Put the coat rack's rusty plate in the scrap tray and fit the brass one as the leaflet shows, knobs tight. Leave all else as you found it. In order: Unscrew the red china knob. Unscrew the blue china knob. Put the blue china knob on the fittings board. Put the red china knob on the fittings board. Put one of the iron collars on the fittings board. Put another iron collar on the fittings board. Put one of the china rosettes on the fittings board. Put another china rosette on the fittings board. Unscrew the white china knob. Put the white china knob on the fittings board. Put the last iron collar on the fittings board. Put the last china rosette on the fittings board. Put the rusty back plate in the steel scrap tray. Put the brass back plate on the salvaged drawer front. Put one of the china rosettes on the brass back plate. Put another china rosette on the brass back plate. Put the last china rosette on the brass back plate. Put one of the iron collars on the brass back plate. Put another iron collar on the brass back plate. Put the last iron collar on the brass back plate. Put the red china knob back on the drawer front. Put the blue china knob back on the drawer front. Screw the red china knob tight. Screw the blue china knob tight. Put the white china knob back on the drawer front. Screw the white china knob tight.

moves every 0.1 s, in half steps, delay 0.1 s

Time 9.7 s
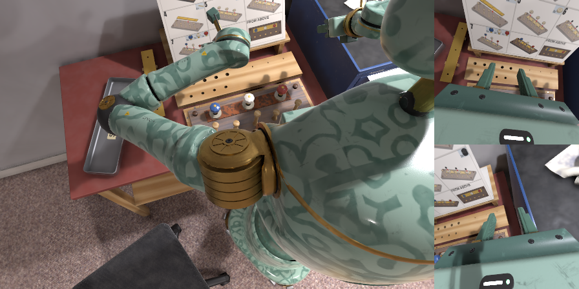C568 R582660407486574566598500521048e656590374 L499660389486574565598500521048e444632320

B507500500
B505500500
hold
hold
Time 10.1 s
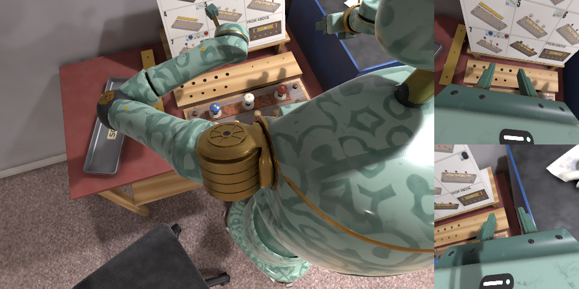C568 R581660410486574566598500521048e655590377 L499660392486574565598500521048e443632323

hold
R489512485491500500500 L499514483490502498500
R474526472481502498500 L497530469479502497500
R459538459472504495500 L496540458472502495500
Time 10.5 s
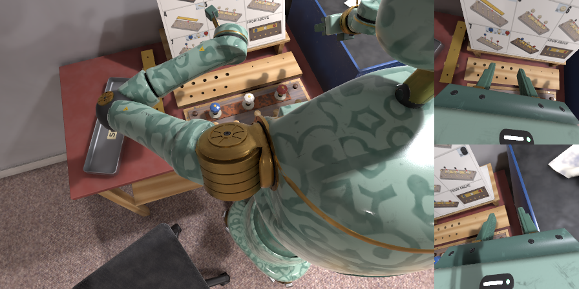C568 R580662408486577562598501521048e654590378 L499662389487578562598500520048e442632322

R451546450466504494500 L495544452466504494500
R448550445462504493500 L495548447464504493500
R448550445462504493500 L495548447463504495500
R448548445463502495500 L495546447463504495500
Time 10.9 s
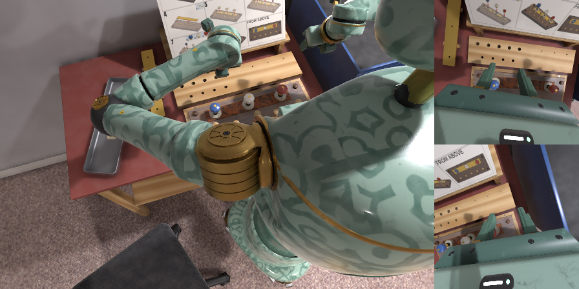C568 R570672397493591541599500517048e642594383 L497672379492591541598500518048e440632320

R450548444463502495500 L495546447464504493500
R450548444463504495500 L495546445464502493500
R451544446463504495500 L495544447464502494500
R459536455470504496500 L496538453469504494500
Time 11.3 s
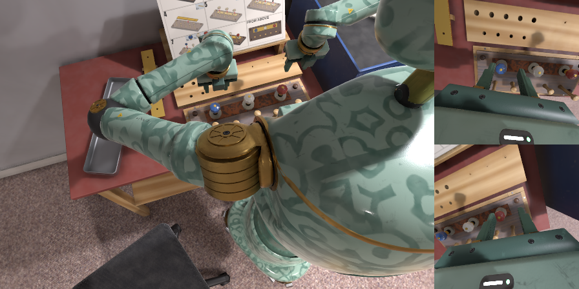C568 R559683385498599515599500514048e629602386 L497682368498599515599500515048e439632317

R469528466477502497500 L498530461474504496500
R483516482487500500500 L498516477486502498500
R495504494496500500500
hold
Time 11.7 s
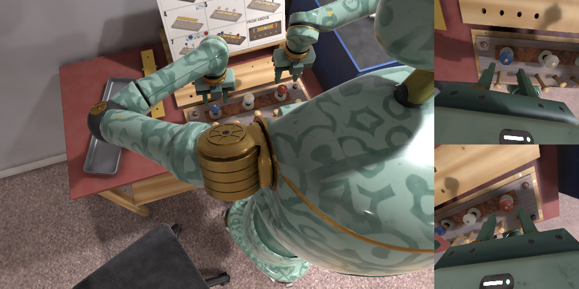C568 R553688379500600500599500513048e621609386 L496688361500600501599499513048e439633316

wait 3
R500498500 L501498502
R500498504 L499498503
L499498503
hold
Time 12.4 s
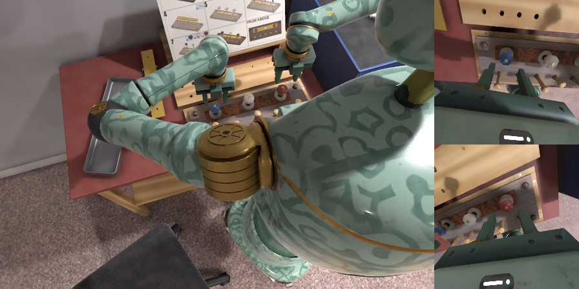C568 R553687380500600500599500513048e621608386 L496687362500600501599500513048e439633316

hold
R501500497500514500500 L500500500498512501500
R501502497500530500500 L500502500498528501500
R502506499500548500500 L502506499500548500500
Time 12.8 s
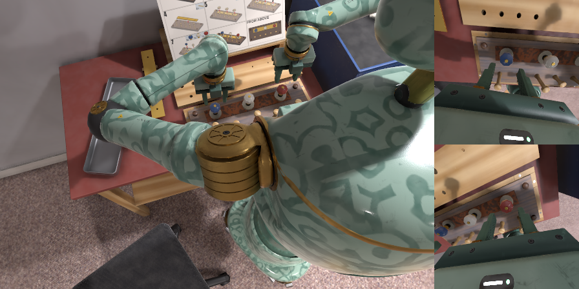C568 R553687380500600500600500509048e621609386 L496687362500600500600500509048e439633316

R500508500500566500500 L500508500500568500500
R500510500500584500500 L500508500500584500500
R502510499501596502500e511540495 L498510501499596498500
R502512499501604502500 L500512500499604498500
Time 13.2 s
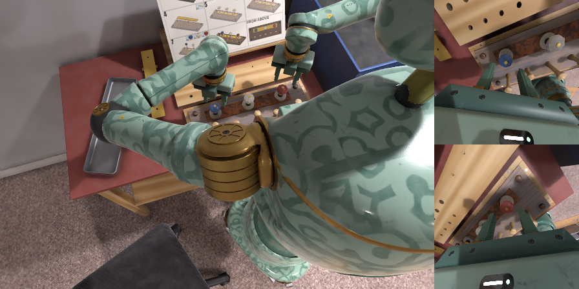C568 R553689380501600500593499463048e621613386 L496689362500600500593500463048e440635316

R501512497498606501500 L500512500500606500500e507522492
R501512497498604501500 L500512500500606500500e507522492
R499512498500604500500 L498510501500604500500e506518493
R499512498500604500500 L499510503502604499500
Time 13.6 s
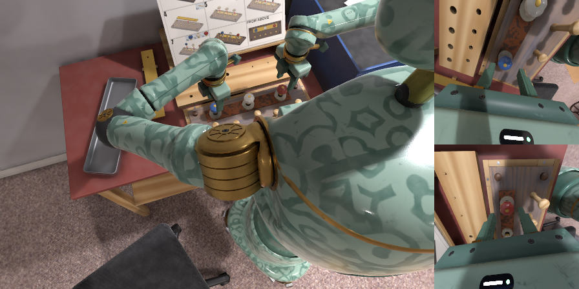C568 R553692379500600499540499408048e624622384 L496692362500600499539499408048e441639315

R501512497500604500500 L501512502500604500500
R502514499500604500500 L500512500500604500500
R502514499500604500500 L500510500499604498500
R500512500500596500500 L498510501499598498500
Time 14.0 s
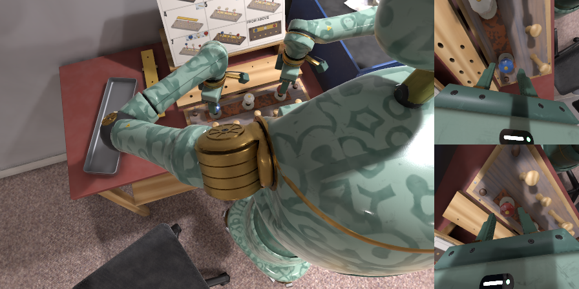C568 R553695379500600499463499407048e625630382 L495694363500600500463500407048e442642314

R500510500502586499500e500520491 L500510500500586500500
R499506498502568499500e498508496 L500508500502566499500
R501506497500548500500e498498501 L500506500502548499500
R501512497500528500500 L500512500500528500500
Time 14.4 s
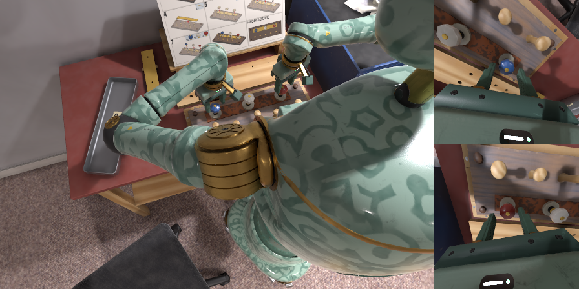C568 R553697379500600500415500447048e625635380 L495697363500600500415500447048e443644313

R500520500500512500500 L500518500500512500500
R500522500 L502522499500504500500e507518492
R500520500 L499520498e507518492
R501512497 L499512498
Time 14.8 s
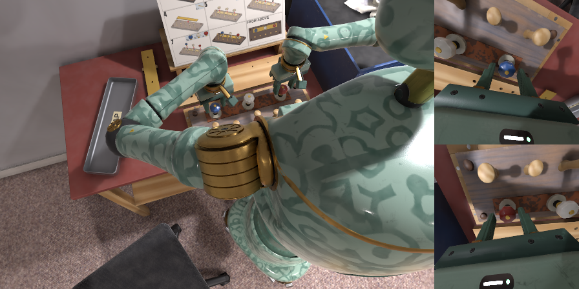C568 R553701379500600500409500459048e625636379 L495700363500600500409500459048e444646312

R501504497500500500460 L500504500500500500460
R500500500500500500460 L502500499500500500460
R503500501500500500466 L502500499500500500460
L500498500501500502490
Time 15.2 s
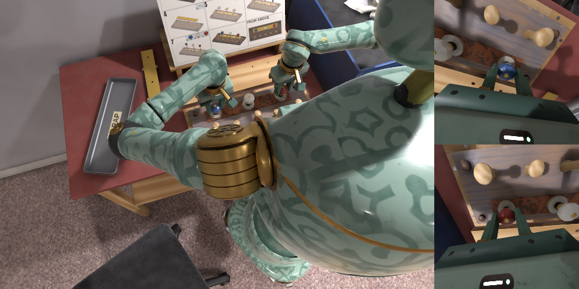C568 R553702379500600500409500459033e624638379 L495702363500600499409500459033e445648311

L499498498501500502490
L499498498501500502490
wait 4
R503500501502458499500 L500498500501456502500
R503500501502416499500 L500498500501412502500
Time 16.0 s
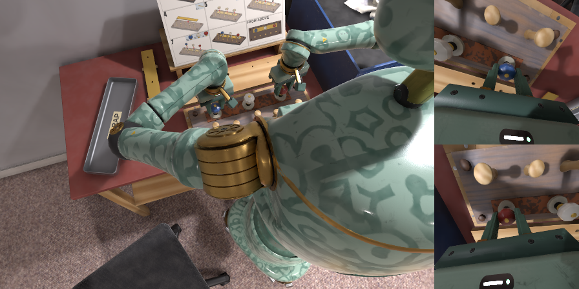C568 R553702379500600500410500455033e625638379 L495702363500600499410500456033e445648311

R503500501502398499500 L500498500501394502500
R503500501502398499500 L500498500501394502500
R503500501502398499500 L500498500501394502500
R503498501502396499500 L500498500501394502500e503500501
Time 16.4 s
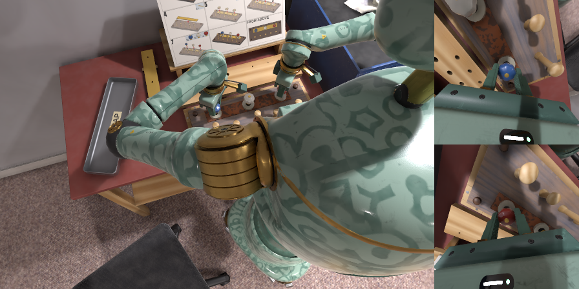C568 R553702379500600499463499407033e623631381 L495702363501600500467500406033e444647311

R501498502502396499500 L500498500499396503500
R501498502502396499500 L500498500499396503500
R500498500503398501500 L500498500499394503500
R500498500503398501500 L500498500499394503500
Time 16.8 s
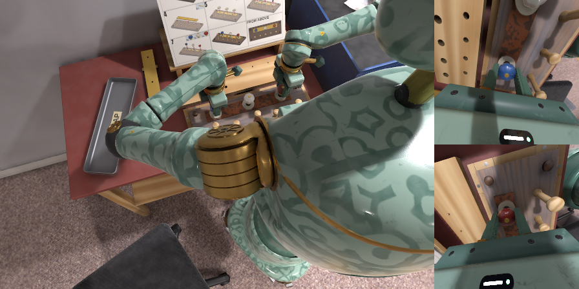C568 R553702379500600499529499404033e621624384 L495702363501600500534500406033e444646311

R502498499503398501500 L500498500499394503500e502500504
R502498499503398501500 L500498500499396503500
R502498499503398501500 L501498502501396502500
R502498499503400501500 L500498500501394502500
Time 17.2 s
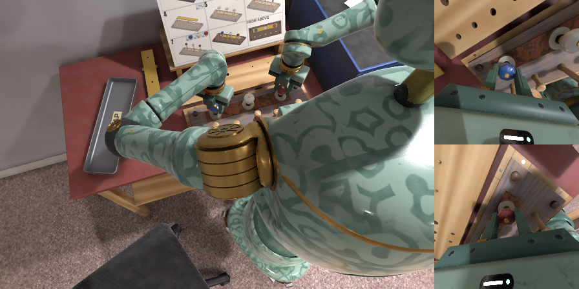C568 R553702379500600499592499460033e618617385 L495702363501600500594499467033e444646311

R502498499503400501500 L498498501501394502500
R502498499503398501500e492480502 L498498501501394502500
R502498499503398501500 L498498501499394503500
R502498499503406501500 L498498501499394503500e501502502
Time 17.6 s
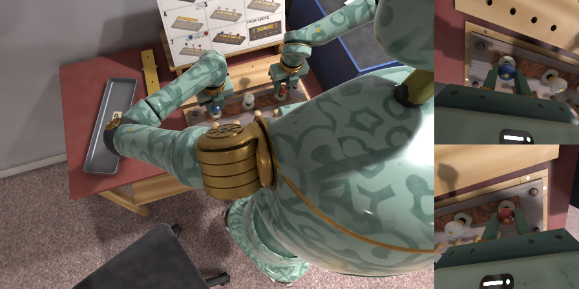C568 R553702379501600500594500533033e616612385 L495702363501600500590499544033e443645312

R502498499501440502500 L498498501499394503500
L498498501499402503500
L498498501499440503500
R502498499500500500500 L497498499499478503500
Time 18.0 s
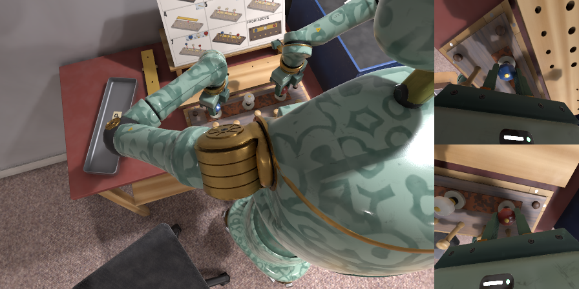C568 R553702379500600500576500565033e614609386 L495702363501600501538499593033e443645312

hold
hold
R502498499500506500510 L497498499499504503510
R502498499500516500500 L497498499499516503500
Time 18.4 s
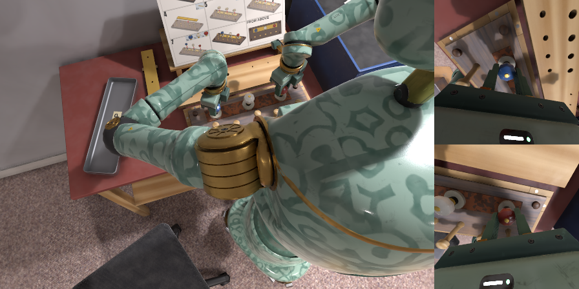C568 R553702379500600500576500565038e614609386 L495702363501600501534499594034e443644312

R502498499501548502500 L500500500498550501500
R502500499500580500500 L502500499498586501500
R502500499498596501500 L502500499500604500500
R500500500500600500500 L501500497500606500500e503506497
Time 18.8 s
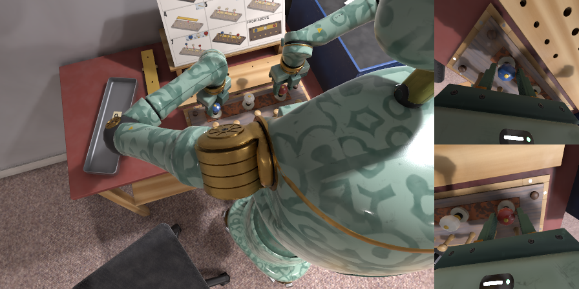C568 R553702379500600500596500527043e615611386 L495702363500600500572500570043e443644313

R499500498500600500500 L499500498500606500500
R499500498501600502500 L500498500500608500500
R502500499501600502500 L500498500500606500500
R502498499500600500500 L502500499498606501500
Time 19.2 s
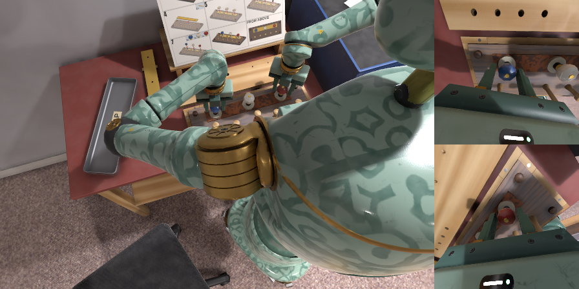C568 R553702379500600500589500454043e618616385 L495702363500600501600500497043e443645312

R500500500498600501500 L502500499497606499500e504508498
R500500500500600500500 L500498500499606498500
R502500499500600500500e514534492 L499498498500606500500
R501498497501600502500 L499500498500608500500
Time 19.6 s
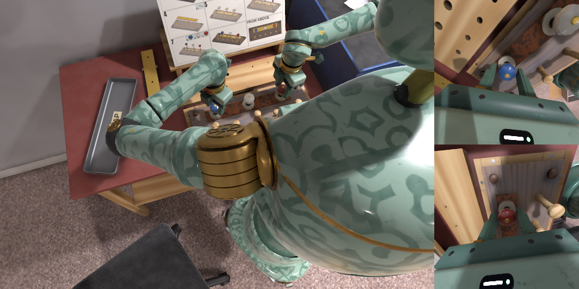C568 R553702379501600500534500406043e620622384 L495702363501600500568500427043e444646312

R501500497500598500500 L502500499500608500500
R500500500500598500500 L502500499500606500500
R500500500500600500500 L500500500500606500500
R502500499500600500500 L499498498499606498500e503506497
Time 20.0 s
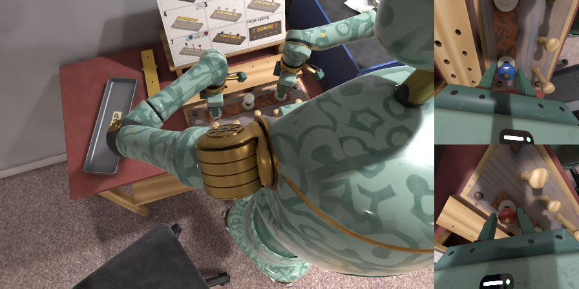C568 R553702379500600500461500408043e623629382 L495702363500600500495500400043e444646312

R501500497500600500500 L499498498499606498500
R499500498500600500500 L500500500500606500500
R499500498500598500500 L500500500500606500500
R500500500500598500500e502514495 L500498500500606500500
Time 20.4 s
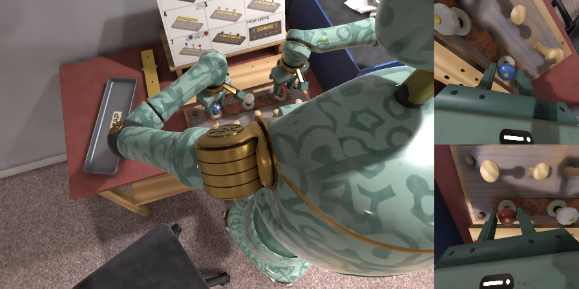C568 R553702379500600500409500459043e624635380 L495702363500600500425500434043e445647311

R500500500500600500500e500500500 L500498500500606500500
R500498500500600500500e501496502 L501500497499606498500
R502498499500600500500e502502499 L499500498499606498500
R502500499500600500500e501504497 L500500500500606500500
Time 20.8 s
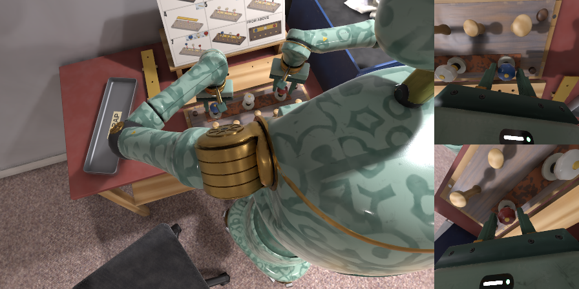C568 R553702379500600500405500532043e625637379 L495702363500600499400500507043e445648311

R499500498500598500500e500498500 L500498500500606500500
R499500498500600500500e498496501 L502498499499608498500
R500498500500600500500e499504498 L502500499499608498500
R500500500500592500500 L500500500499600498500
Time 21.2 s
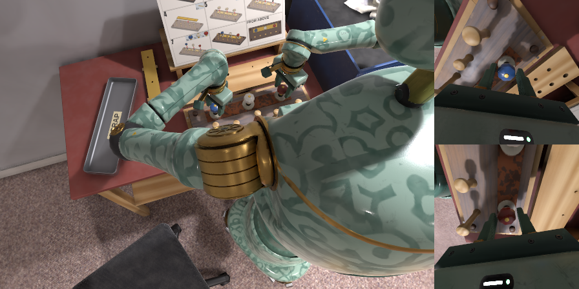C568 R553702379500600500453500588043e625637379 L495702363500600500436500577043e445648311

R502500499500558500500 L500500500500562500500
hold
hold
R500498500500500500460 L501498497500500500460
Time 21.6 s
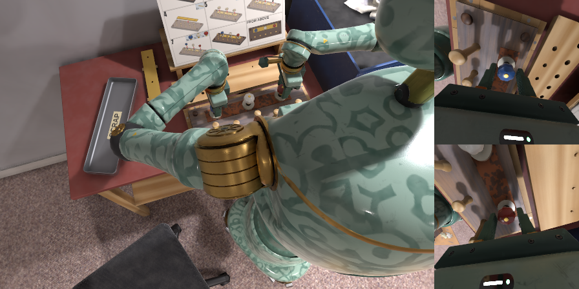C568 R553702379500600500486500599043e625640377 L495702363499600500469500595043e446649311

R500498500500500500460 L501498497500500500460
R499500498500500500462 L500500500500500500460
L500500500
hold
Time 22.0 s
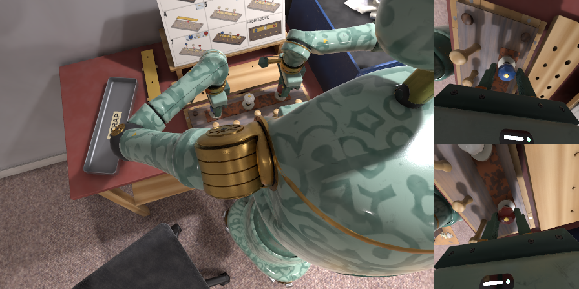C568 R553702379500600500486500599034e625640377 L495702363499600500469500595043e446649311

hold
L500498500500500500467
hold
R500500500500492500500 L500498500500492500500
R500500500500454500500 L500498500500454500500
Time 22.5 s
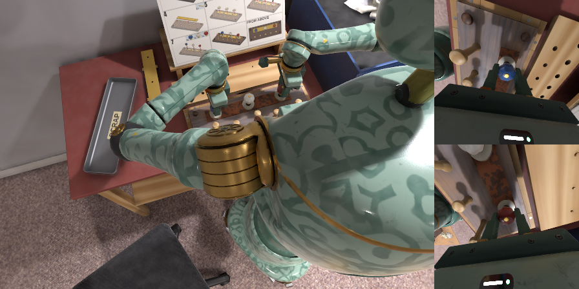C568 R553702379500600500486500599034e625640377 L495702363499600500469500595033e446649311

R500498500500412500500 L500498500500412500500e499502498
R499498498500394500500 L500498500502394499500
R499498498500390500500 L500498500503392501500
R499498498500390500500 L500498500501390502500
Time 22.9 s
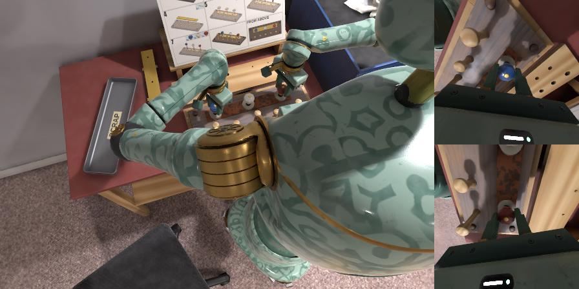C568 R553702379500600500437500578034e624635380 L495702363500600500424500566033e446649311

R501498497500390500500 L500498500501390502500
R500498496502390499500 L500498500501390502500e500500500
R500498496502390499500 L499498498501390502500
R503498497502390499500 L499498498502390504500
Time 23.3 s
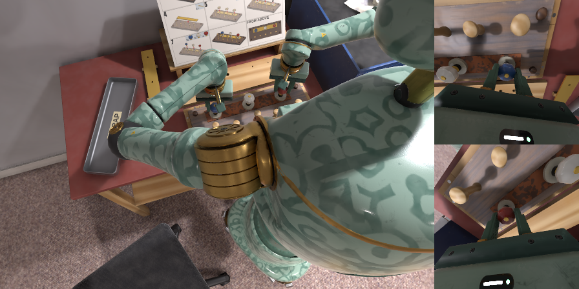C568 R553702380500600500401500517034e622627383 L495702363501600499400501500033e445648311

R503498497502390499500 L500498500500390504500
R503498497502390499500 L500498500499390503500
R503498497502390499500 L499498498499390503500
R504498498502390499500 L499498498499390503500e501500502
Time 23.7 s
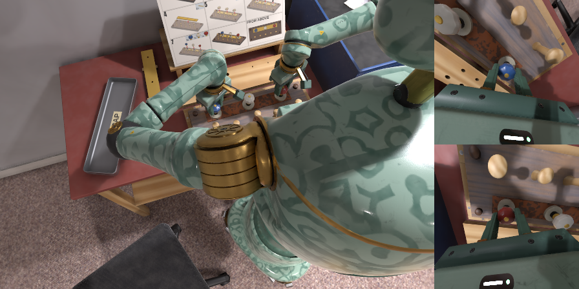C568 R553702379500600500427500431034e620621384 L495702363501600500440501420033e444647311

R505498497502390499500 L499498498499390503500
R506498499502390499500 L500498500499390503500
R506498499502392499500 L500498500497390503500
R504498500502392499500 L499498498497390503500
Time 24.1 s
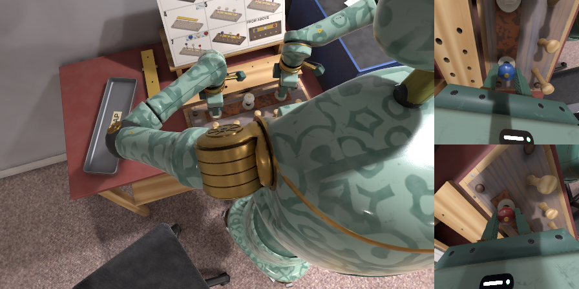C568 R553702379500600499501499400034e617614385 L495702363501600501518501402033e444646311

R505498502504390498500 L499498498498390501500
R505498502504390498500 L500498500498390501500e501500502
R503498503504390500500 L500498500498390501500
R504498505504390500500 L500498500498390501500
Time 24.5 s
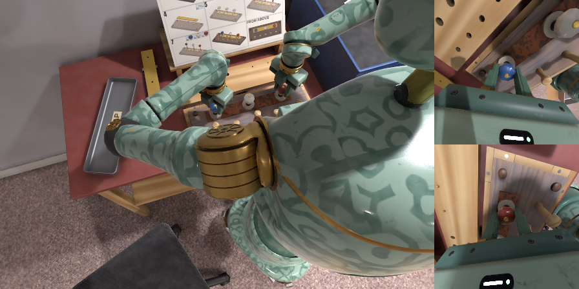C568 R553702379500600499574499432034e614609386 L495702363501600501584500446033e444645312

R504498505504390500500 L500498500498390501500
R503498505503390501500 L500498500498390501500
R502498504503390501500 L500498500498390501500e501500502
R500498504503390503500 L500498500498388501500
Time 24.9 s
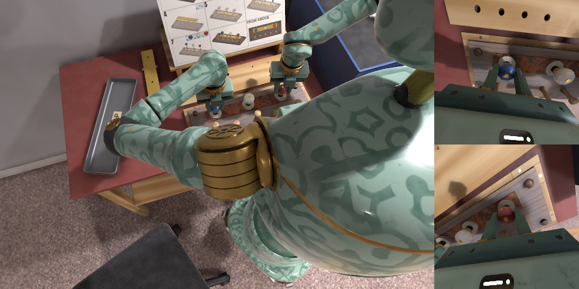C568 R553702378501600499600499508034e610604385 L495702363500600501597499525033e443645312

R500498504503390503500 L500498500498390501500
R500498504503390501500 L500498500498390501500
R497498503503398501500 L500498500498398501500
R497498503501436502500 L499498498498436501500
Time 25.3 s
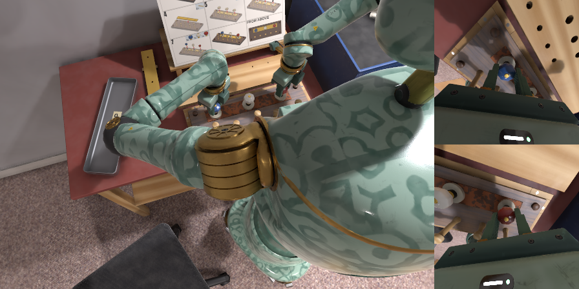C568 R554702379501600499562500579034e608600385 L495702363500600501547499588033e443644312

R496498502501476502500 L499498498498476501500
hold
hold
hold
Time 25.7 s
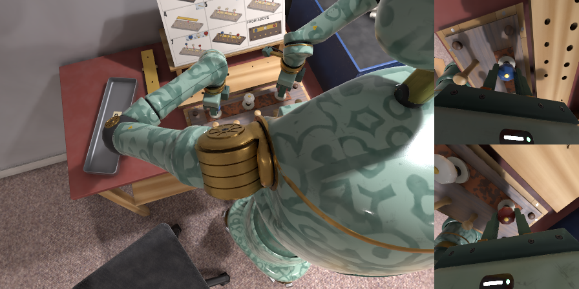C568 R554702379501600500537500593034e607599384 L495702363500600501520499598033e443644313

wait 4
R500500500500500500500
hold
hold
hold
R500500500500500500500
hold
hold
hold
R498498501501504502510 L498498496498504501510
R496498502501516502500 L499498498498514501500
R498498501501552502500 L500498500500550500500
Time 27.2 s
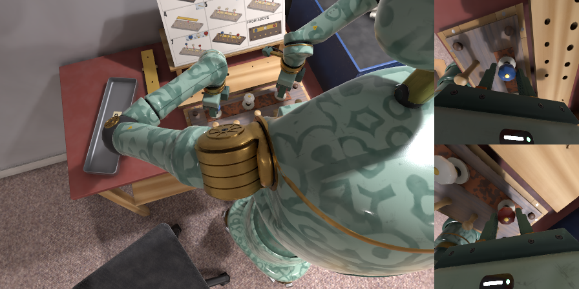C568 R553702379500600500539500592044e607599384 L495701363500600500522500597043e443643312

R500500500500588500500 L500498500500588500500
R501500497500604500500 L501500497500606500500
R500498500500606500500 L501500497498610501500
R502500499498606501500 L500500500498610501500
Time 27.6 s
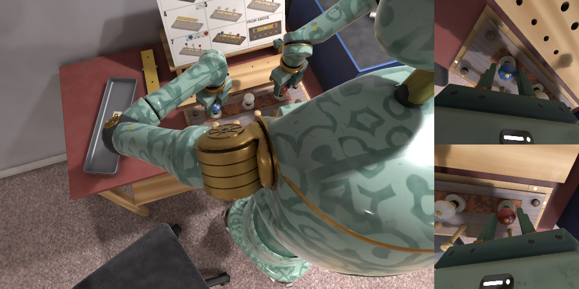C568 R553702379501600500586499551044e608601385 L495701363500600501576500564043e443643312

R500500500499608503500 L500498500499610498500e503506497
R500500500501608502500 L500498500499608498500
R501498497500608500500 L502500499500608500500
R501498497500606500500 L502500499500610500500
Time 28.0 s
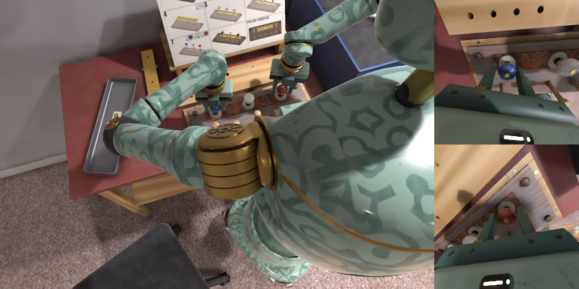C568 R553702379500600500596500473044e611605385 L495701363500600500599500488043e443644312

R500500500500608500500 L501500497500610500500
R500500500501608502500 L499498498500608500500
R501500497499608503500 L500498500500610500500e504508498
R502498499498606501500 L500498500500610500500
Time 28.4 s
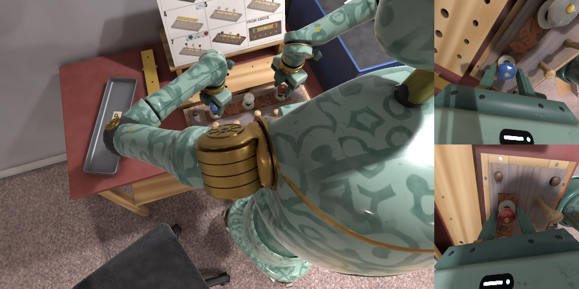C568 R553702379500600500547500412044e614610386 L495701363500600500559500419043e443644312

R500500500500606500500 L500500500498608501500
R500500500500608500500 L500500500498608501500
R500500500500608500500 L502500499499610498500
R502500499500608500500 L502498499499610498500
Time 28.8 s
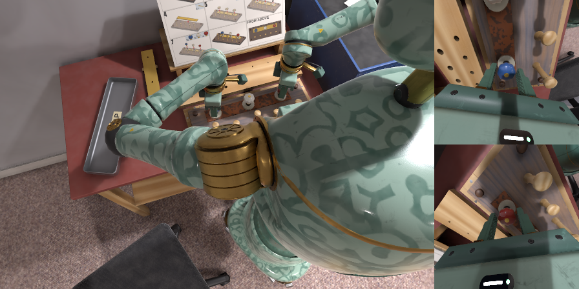C568 R553702379500600500469500405044e618615385 L495701363500600499481499402043e444646312

R499500498500606500500 L499500498500608500500e504508494
R499500498501606502500 L499500498500608500500
R500500500501608502500 L499500498500610500500
R502500499500608500500 L500498500499610498500
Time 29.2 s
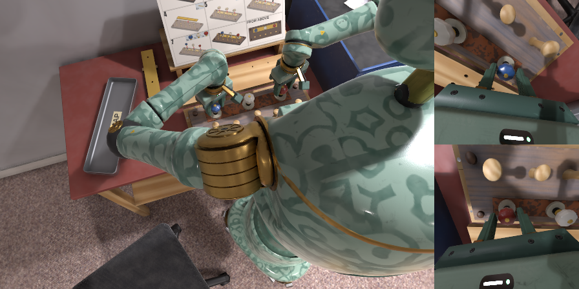C568 R553702379500600500415500447044e620621384 L495701363500600499422499438043e444647311

R502498499500608500500 L500498500499608498500
R500498500500606500500 L500498500499608498500
R500500500500606500500 L502500499500610500500
R500500500500608500500 L500500500502610499500e504510494
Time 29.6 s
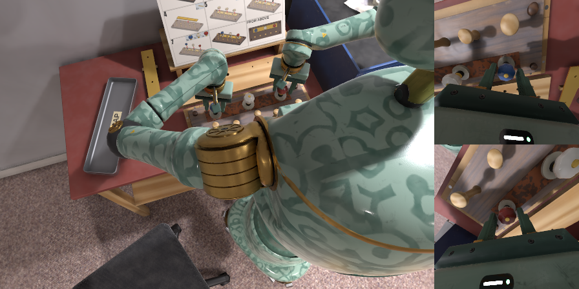C568 R553702379500600500406500535044e623628382 L495701363500600499403500525043e445647311

R499500498500608500500 L500500500499608498500
R501500497498606501500 L499500498499608498500
R502500499500600500500 L500498500500602500500
R502500499500562500500 L502498499500564500500
